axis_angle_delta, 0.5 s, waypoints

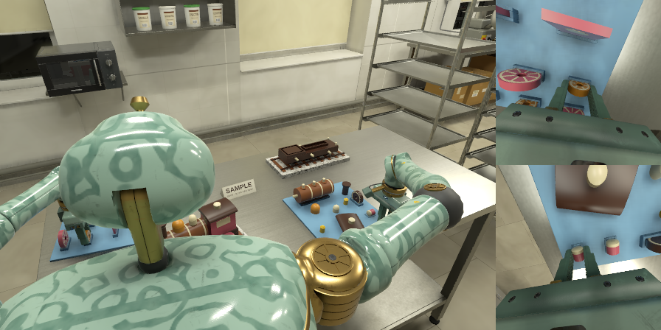R 452 -658 25, 0 0 -100, 98 17 0, 20. L 633 267 31, 0 1 -100, -100 -3 0, 37. Base. Camera -196 -49 719, 83 -20 -52, -25 -97 -1

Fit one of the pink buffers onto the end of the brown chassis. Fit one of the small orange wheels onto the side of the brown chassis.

right position: 0.0 0.3 3.3; rotation: -0.04 0.03 -1.00 0.5; gripper: 1.6
left position: 0.0 -0.1 3.2; rotation: 0.03 -0.07 1.00 0.3; gripper: 3.2
base: 0.0 0.0 0.0
